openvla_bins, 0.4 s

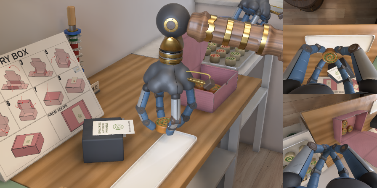R 380 -216 1570, -48 87 13, -88 -45 -16, 5, tips 0 -14 176, 7 -1 175, -2 11 175, -9 -2 175. L 66 77 1085, -4 89 45, 25 44 -86, 51, tips 0 34 179, 34 0 178, 0 -36 179, -37 0 179. Base. Camera 647, -1 -90 -43

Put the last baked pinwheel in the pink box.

128 128 128 128 128 128 9 128 113 138 149 127 144 127 150 144 106 129 144 164 86 181 125 131 125 47 128 128 128 128 128 128 128 128 128 128 128 128 128 128 128
